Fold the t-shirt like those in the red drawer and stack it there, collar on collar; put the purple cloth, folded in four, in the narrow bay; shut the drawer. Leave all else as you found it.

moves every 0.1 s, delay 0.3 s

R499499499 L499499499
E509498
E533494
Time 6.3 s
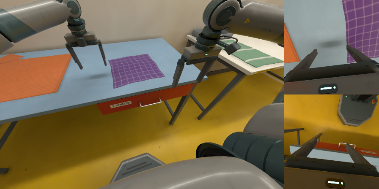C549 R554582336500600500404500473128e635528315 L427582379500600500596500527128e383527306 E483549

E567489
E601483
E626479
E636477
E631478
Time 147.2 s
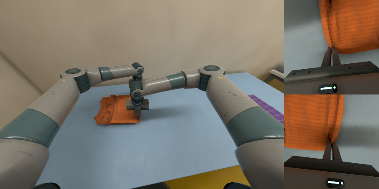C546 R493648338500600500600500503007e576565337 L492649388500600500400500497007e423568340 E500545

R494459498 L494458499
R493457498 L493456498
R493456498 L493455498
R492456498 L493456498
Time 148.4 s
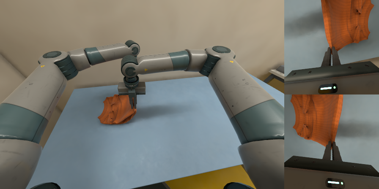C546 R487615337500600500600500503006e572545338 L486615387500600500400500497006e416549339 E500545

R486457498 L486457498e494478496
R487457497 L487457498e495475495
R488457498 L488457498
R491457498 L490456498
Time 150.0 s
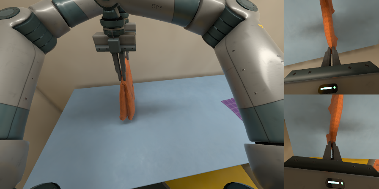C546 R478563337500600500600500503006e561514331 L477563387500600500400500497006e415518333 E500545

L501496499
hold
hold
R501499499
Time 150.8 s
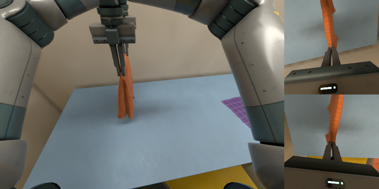C546 R478558337500600500600500503006e561507328 L477558387500600500400500497006e417513331 E500545

hold
hold
hold
hold
hold
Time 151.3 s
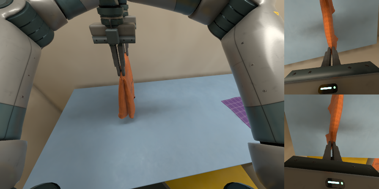C546 R478558337500600500600500503006e561507328 L477558387500600500400500497006e417513331 E500545

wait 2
R505499498500497500500 L499499498500497500500
R509499498500494500500 L498499498500494500500
R516498498500489500500 L497498496500489500500
R521498499500486500500 L496498495500486500500
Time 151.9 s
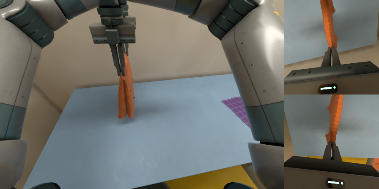C546 R478558337500600500600500503006e561507328 L477558387500600500400500497006e417513331 E500545

R524498499500483500500 L495498494500483500500
R525498500500482500500e523501499 L494498494500482500500
R525498500500482500500e524495495 L494498493500482500500
R525498501500482500500e524495495 L495498492500482500500
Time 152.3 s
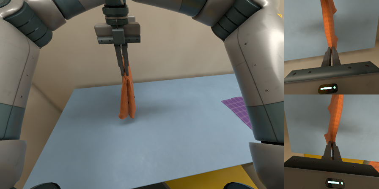C546 R482558337500600500599500514006e564508328 L476558386500600500401500486006e416513331 E500545

R525498502500482500500 L495498491500482500500
R525498502500482500500 L495498490500482500500
R525499504500482500500e522503498 L495499490500482500500
R524499504500482500500e522498495 L496499489500482500500
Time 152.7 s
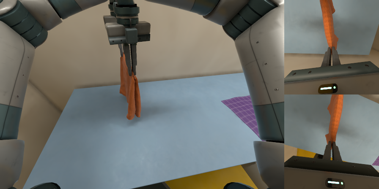C546 R490558337500600500594500533006e572507327 L474558384500600500406500467006e413513330 E500545

R524498505500481499500e521498494 L496498488500482500500
R523498504500481499500 L497498487500482500500e493495495
R523498506500481500500 L497498487500481500500
R522498507500482500500 L497498487500481500500
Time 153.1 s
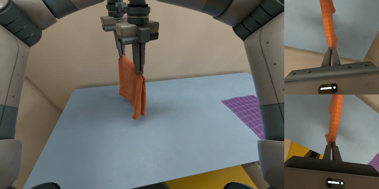C546 R497558338500600500586500550006e579508326 L472558382500600500414500449006e410512328 E500545

R522499508500482500500e518505497 L498498486500481500500
R521499508500482500500e517499494 L498498485500482500500
R520498508500482500500e516498494 L499498484500482500500
R520498508500482500500 L499498484500482500500
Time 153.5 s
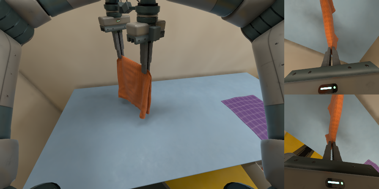C546 R504558341500600500575500566006e585509325 L471558378500600500425500433006e407510327 E500545

R519498509500482500500 L500498484499482500500
R519499510500482499500e513503497 L501499484499482500500
R518499511500481499500e512498495 L502499483499482500500
R517498511500481500500e511498495 L502498483500482500500
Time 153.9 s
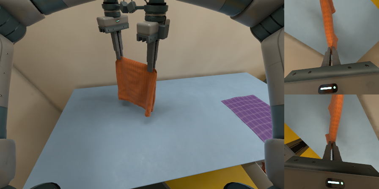C546 R510557343500600500561500580006e590508323 L471557374500600500440500420006e404508325 E500545

R516498511500481500500 L502497481500482500500
R516498510500482500500 L503497481500481500500
R515499511501482500500e508503498 L504498481500481500490
R515498512501482500500e508497495 L505499482500482500500e498492494
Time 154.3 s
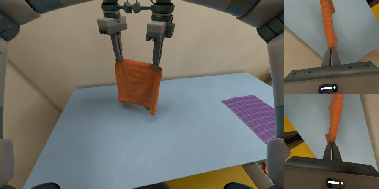C546 R516557347500600499543501590006e594508322 L471558369500600500456500410006e402507323 E500545

R514498513501482500500e506497496 L505499482500482500500
R512498512500482500500e504501499 L506498481500482500500
R511498511500483500500 L506498481500482500500
R510499511500484500500 L506498483500484500500
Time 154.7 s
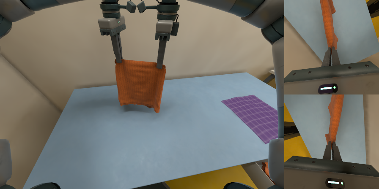C546 R520557351500600500525500597006e597509321 L472557364500600500475500403005e400505321 E500545

R508499509501487500500e502504501 L505499486500487500500
R506499506501490500500e500499499 L505499490500490500500
Re499497499 L503499493
hold
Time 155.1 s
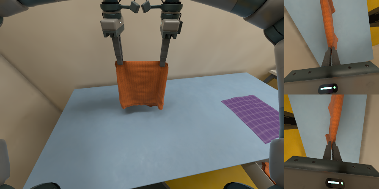C546 R524557355500600500507500600006e599509320 L474557359500600500493500400005e399501319 E500545

R500498500500499500500
hold
R500499499
hold
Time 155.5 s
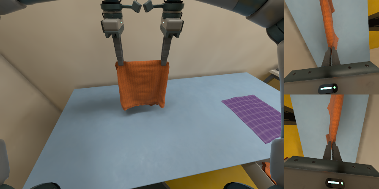C546 R525557356500600500501500600006e599509320 L475557357500600500499500400005e400500319 E500545

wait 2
L500498498500499500500
R500499498
L500499499
L500499499
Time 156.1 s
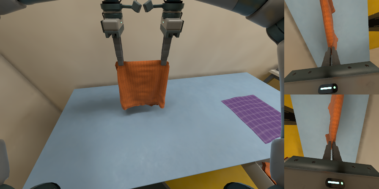C546 R525557356500600500501500600006e599509320 L475557357500600500499500400005e400500319 E500545

hold
hold
hold
hold
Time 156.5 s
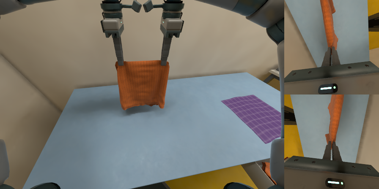C546 R525557356500600500501500600006e599509319 L475557357500600500500500400005e400500319 E500545

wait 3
B498499501
B494496501
B488491502
B482486503
B476482505
B471478505
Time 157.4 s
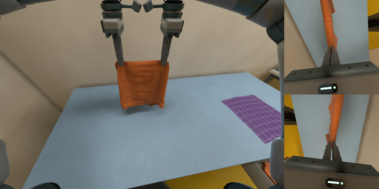C546 R525557356500600500501500600006e600509319 L475557357500600500500500400005e400500318 E500545

B466473506
B461469507
B456466509
B452464509
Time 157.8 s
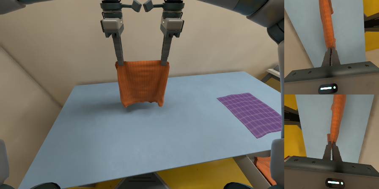C546 R525556355500600500501500600006e599508321 L475557356500600500500500400005e399500320 E500545

B449461510
B446458510
B443456511
B441455511
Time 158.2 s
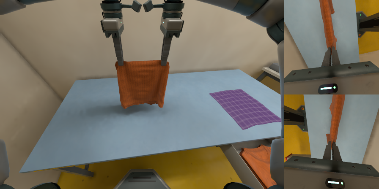C546 R525557355500600500501500600006e598508321 L475557357500600500500500400005e398500321 E500545

B441454511
B440454511
R500499499500499500490 B440454511
B441454511
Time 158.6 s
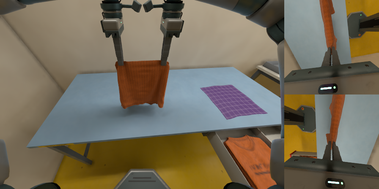C546 R525557356500600500501500600006e598509322 L475557357500600500500500400005e398500322 E500545

B442455511
B444457510
B447459510
B450461509
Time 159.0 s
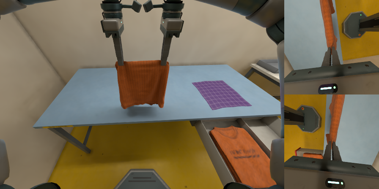C545 R525556356500600500500500600005e598509322 L475557357500600500500500400005e398500322 E500545

B453464509
B457467508
B462471507
B467475506
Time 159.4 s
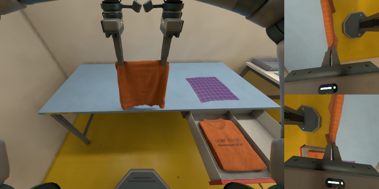C545 R525557356500600500500500600005e598509322 L475557357500600500500500400005e398500322 E500545

B472479505
B478483504
B484488503
B490492502
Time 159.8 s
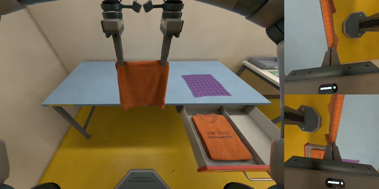C545 R525556356500600500500500600005e598509322 L475557357499600500500500400005e398500321 E500545

hold
B499495500
B499490500
B498481501
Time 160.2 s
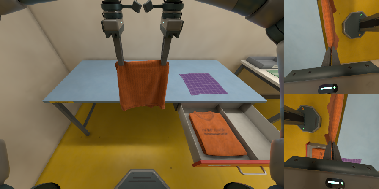C545 R525557356500600500500500600005e599509321 L475557357499600500500500400005e399500320 E500545

B496474500
B495466500
B494459499
B494452500
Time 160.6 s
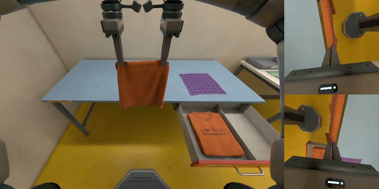C546 R525557356501600500500500600005e599509319 L475557357500600500500500400005e400500318 E500545

B493446500
B493441500
B492436500
B491433500
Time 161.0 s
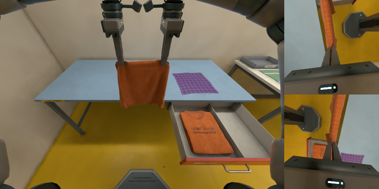C546 R525556356500600500500500600005e597509320 L475557357500600500500500400005e398500319 E500545

B491429500
B491427499
B490426499
B490426500
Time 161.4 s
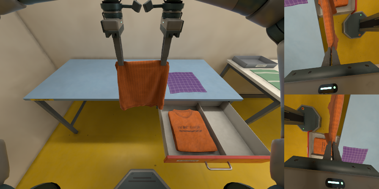C546 R525557356500600500500500600005e596509320 L475557357500600500500500400005e396500319 E500545

B490426500
B491427500
B491429499
B491432500
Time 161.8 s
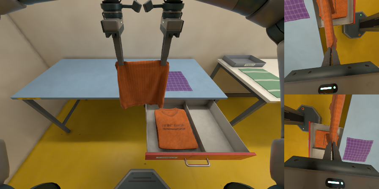C546 R525557356500600500500500600005e595509320 L475557357500600500500500400005e396500319 E500545

B492436500
B492440500
B493446499
B494452500
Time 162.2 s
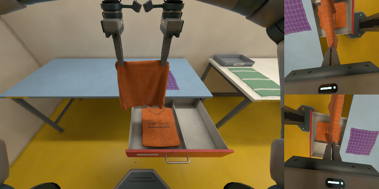C546 R525557356500600500500500600005e596509320 L475557357499600500500500400005e396500319 E500545

B495458500
L497499499500500499500 B495465500
B496472500
B498480500
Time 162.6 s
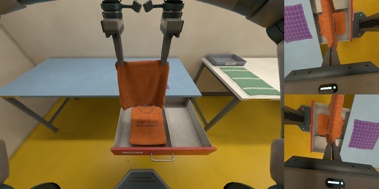C545 R525557356500600500500500600005e596509320 L475557357499600500500500400005e397500319 E500545

B499488500
hold
hold
hold
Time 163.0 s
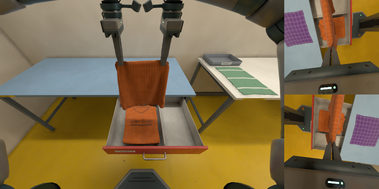C545 R525557356500600500500500600005e598509320 L474556357500600500500500400005e398500319 E500545

hold
hold
hold
hold
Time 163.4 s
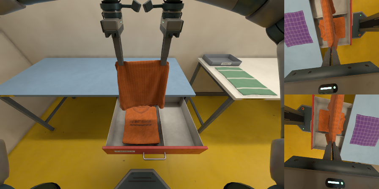C546 R525557356500600500500500600005e600509319 L475557357500600500500500400005e400500318 E500545

hold
hold
hold
hold
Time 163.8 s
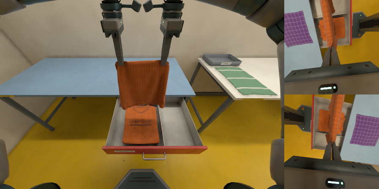C546 R525557356500600500500500600005e599509320 L475557357500600500500500400005e399500319 E500545

hold
hold
hold
hold
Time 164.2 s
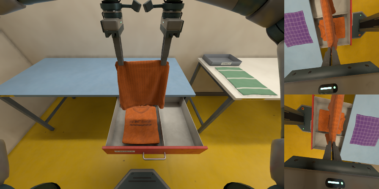C546 R525557356500600500500500600005e599509320 L475557357500600500500500400005e399500319 E500545

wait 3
R499499503 L499499503
R499500508 L499500508
R498501515 L498501515
R497503520 L497502520
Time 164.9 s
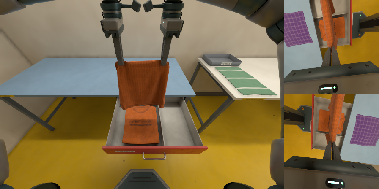C546 R525557356500600500500500600005e599509320 L475557357500600500500500400005e399500319 E500545

R497504524 L497504524
R497505525 L497505525
R497506525501500500500 L497506524
R498507524 L497507524501500500500
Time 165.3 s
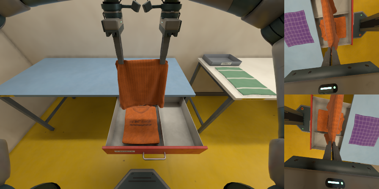C546 R524557361500600499500501600005e597510321 L474557362500600499500499400005e400501320 E500545

R498509524 L497509523e510509509
R498510524501501500500 L497510523501501500500e511508509
R498512523 L498512523
R499513522 L498513522
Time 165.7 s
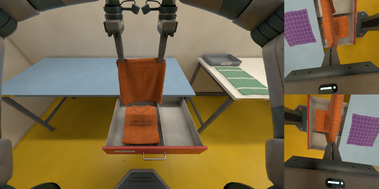C546 R524559369500600499501501600005e594512323 L473559370500600499499499400005e403504322 E500545

R499515521 L499515521
R499516520 L499516520
R500517519 L500517519
R500519517 L500519517
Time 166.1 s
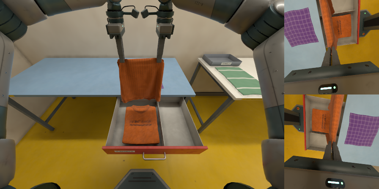C546 R523563376500600500502500600005e590514326 L473563377500600500498500400005e406507325 E500545

R500521515 L501520515
R500522513 L500522514
R500523512 L500523512
R500524510 L500524510e506514508
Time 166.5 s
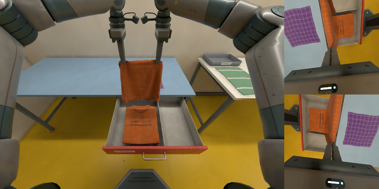C546 R523569382500600500502500600005e588518328 L473569383500600500498500400005e408511327 E500545

R500524507 L500525507e505513507
R501525504 L500525504
R501526502 L500526502
R501526501 L500526501
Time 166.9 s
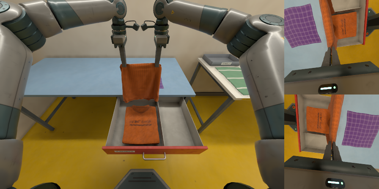C546 R523576386500600500502500600005e586522330 L473577387500600500498500400005e410515330 E500545

R500525500 L500525500
R500522500e500511503 L500522500
R500517500 L500518500
R500513499 L499513499
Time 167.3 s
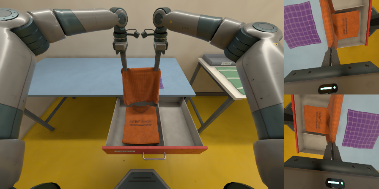C546 R523585387500600500502500600005e587526331 L473585388500600500498500400005e409519331 E500545

L500507499
R500504498 L500503499
hold
hold
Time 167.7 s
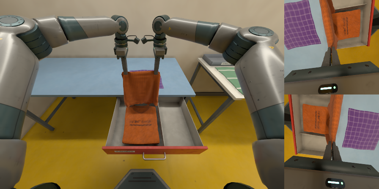C546 R523591388500600500502500600005e588529331 L473591389500600500498500400005e409522332 E500545

hold
hold
hold
hold
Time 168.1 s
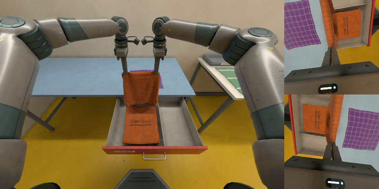C546 R523592388500600500502500600005e588530332 L473591389500600500498500400005e408523332 E500545

hold
hold
hold
hold
hold
